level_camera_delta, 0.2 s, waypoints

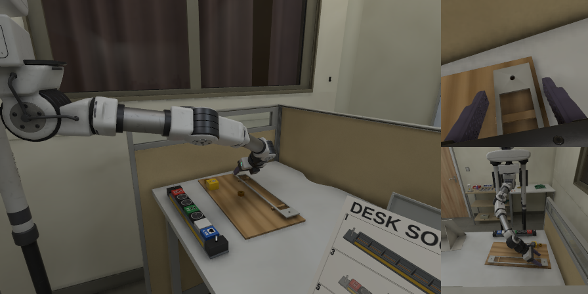R 101 432 1028, -32 66 68, 91 2 41, 70. Base. Camera 480, 0 29 96, 100 1 0

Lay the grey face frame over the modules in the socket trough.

R515500462500500500500 B500500500
